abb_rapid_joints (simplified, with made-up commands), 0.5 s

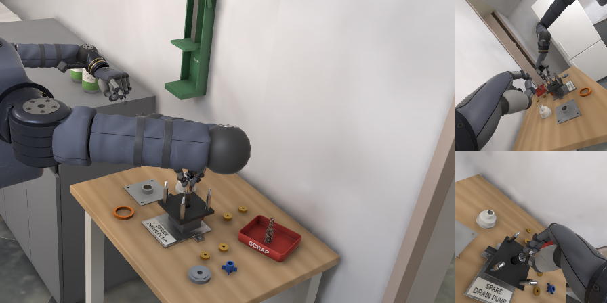R joints 91 41 -114 124 35 -74 100, 495 -134 144, 6 -2 -100, 100 -5 6, 3, tips 15 37 125, 24 54 126, 6 56 126, -10 42 56, -22 42 51. L joints 40 57 -45 83 142 -72 -88, 501 222 201, 3 -64 -77, -3 77 -64, 0, tips 32 -78 95, 29 -109 121, 6 -40 64, -10 -38 59, -22 -37 55. Torso joints 793. Camera -302 -1082 958, 61 62 -50, 76 -64 12
T_ROB_R: MoveAbsJ [90.9,41.0,-113.7,123.5,34.8,-74.5,100.4], v10, fine, tool0;
T_ROB_R: g_MoveTo 2.9;
T_ROB_R: Set_thumb [15.3,37.1,124.6];
T_ROB_R: Set_index [23.7,54.3,125.7];
T_ROB_R: Set_middle [6.1,55.8,125.8];
T_ROB_R: Set_ring [-10.0,42.2,56.3];
T_ROB_R: Set_little [-21.8,41.7,50.9];
T_ROB_L: MoveAbsJ [40.3,56.9,-44.6,82.6,142.1,-71.7,-88.3], v10, fine, tool0;
T_ROB_L: g_MoveTo 0.0;
T_ROB_L: Set_thumb [32.4,-78.0,94.7];
T_ROB_L: Set_index [29.1,-109.4,121.1];
T_ROB_L: Set_middle [5.7,-40.4,63.8];
T_ROB_L: Set_ring [-9.6,-37.6,59.2];
T_ROB_L: Set_little [-21.5,-37.5,54.7];
Set_torso [792.7];

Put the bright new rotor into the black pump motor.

T_ROB_R: MoveAbsJ [89.8,40.8,-114.0,123.1,33.5,-74.3,100.9], v20, fine, tool0;
T_ROB_R: g_MoveTo 0.0;
T_ROB_R: Set_thumb [14.8,46.4,121.6];
T_ROB_R: Set_index [22.8,51.3,124.2];
T_ROB_R: Set_middle [6.3,50.5,123.6];
T_ROB_R: Set_ring [-10.1,42.4,56.2];
T_ROB_R: Set_little [-21.4,41.4,51.3];
T_ROB_L: Set_thumb [32.6,-78.7,94.0];
T_ROB_L: Set_index [29.0,-109.9,121.9];
T_ROB_L: Set_middle [5.7,-40.4,63.7];
T_ROB_L: Set_ring [-9.6,-37.7,59.0];
T_ROB_L: Set_little [-21.3,-37.5,54.7];
